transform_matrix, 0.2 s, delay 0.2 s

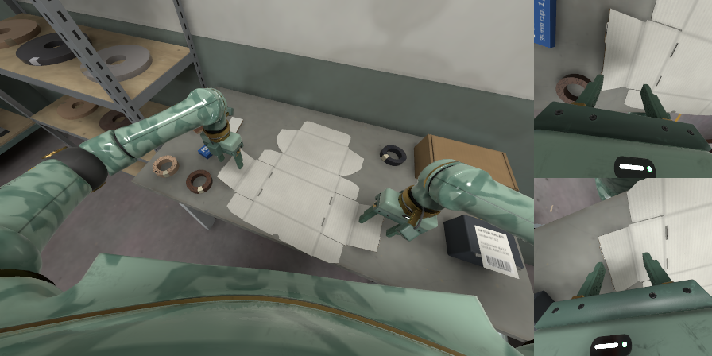R 304 -276 97, -9 14 -99, 37 92 10, 66. L 475 163 98, -3 -9 -100, -36 -93 10, 66. Base. Head 6 59. Camera 133 6 584, 51 5 -86, 10 -99 0
right matrix: -0.926 0.368 -0.086 0.304 0.355 0.924 0.139 -0.276 0.130 0.098 -0.987 0.097; gripper: 0.066
left matrix: 0.931 -0.364 -0.029 0.475 -0.365 -0.927 -0.091 0.163 0.006 0.095 -0.995 0.098; gripper: 0.066
base: 0.000 0.000 0.000
head: 0.101 1.030

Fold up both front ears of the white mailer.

right matrix: -0.921 0.365 -0.135 0.247 0.347 0.928 0.135 -0.213 0.175 0.077 -0.982 0.063
left matrix: 0.931 -0.364 -0.029 0.390 -0.365 -0.927 -0.081 0.157 0.002 0.086 -0.996 0.065
head: 0.104 1.028
